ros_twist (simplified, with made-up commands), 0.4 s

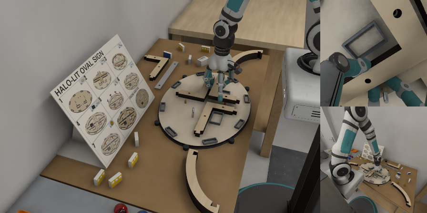R 388 -129 51, 2 0 -100, 100 -9 3, 31, tips 0 -20 146, 113 -36 129, 14 21 147, -15 21 147, -113 -36 129. Base. Camera 313 1013 786, 21 -77 -60, -96 -26 -1

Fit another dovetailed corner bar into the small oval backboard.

twist: {linear: {x: -0.002, y: 0.002, z: -0.011}, angular: {x: 0.00, y: 0.00, z: 0.00}}
gripper: {position: 0.016}
thumb: {thumb_x: 0.000, thumb_y: 0.000, thumb_z: 0.000}
index: {index_x: 0.000, index_y: 0.000, index_z: 0.000}
middle: {middle_x: 0.000, middle_y: 0.000, middle_z: 0.000}
ring: {ring_x: 0.000, ring_y: 0.000, ring_z: 0.000}
little: {little_x: 0.000, little_y: 0.000, little_z: 0.000}
cmd_vel: {linear: {x: 0.000, y: 0.000}, angular: {z: 0.000}}
